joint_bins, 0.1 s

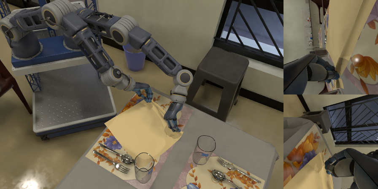R joints -45 56 -8 76 -92 -32 29, 683 386 44, 47 24 -85, -36 93 7, 0, tips 14 44 101, 19 51 106, 4 37 103, -11 42 102. L joints 35 71 -5 47 70 60 -154, 867 458 44, 61 17 -77, -36 93 -8, 0, tips 14 -34 106, 19 -43 106, 5 -37 104, -11 -38 102. Torso joints 406. Camera 1345 150 937, -60 19 -77, 28 96 2

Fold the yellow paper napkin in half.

128 128 128 128 128 128 128 0 128 128 128 128 128 128 128 128 128 128 128 128 128 128 128 128 128 128 128 0 128 128 128 128 128 128 128 128 128 128 128 128 128
